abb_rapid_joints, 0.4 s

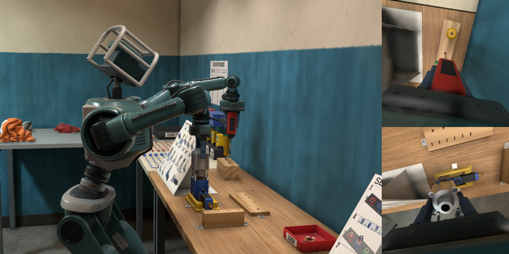R joints 113 6 -95 100 -68 83 -107, 349 58 195, 0 1 -100, 32 -95 -1, 57. L joints 130 62 -120 77 106 -100 -66, 473 452 256, -1 1 -100, 98 20 0, 42. Torso joints 356. Base. Camera 433 -1677 548, -7 99 -14, 100 7 2
T_ROB_R: MoveAbsJ [112.7,6.3,-95.5,100.1,-68.4,83.0,-107.1], vmax, fine, tool0;
T_ROB_R: g_MoveTo 56.5;
T_ROB_L: MoveAbsJ [129.8,61.5,-119.9,77.2,105.7,-100.2,-66.0], vmax, fine, tool0;
T_ROB_L: g_MoveTo 41.8;
Set_torso [356.3];
Set_base [0.0,0.0,0.0];

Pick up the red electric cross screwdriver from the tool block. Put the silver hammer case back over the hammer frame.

T_ROB_R: MoveAbsJ [110.4,5.9,-97.5,101.3,-71.1,80.6,-106.0], vmax, fine, tool0;
T_ROB_R: g_MoveTo 46.6;
T_ROB_L: MoveAbsJ [129.9,61.5,-119.8,77.2,105.7,-100.4,-66.0], vmax, fine, tool0;
T_ROB_L: g_MoveTo 31.9;
Set_base [-0.1,-0.2,0.0];
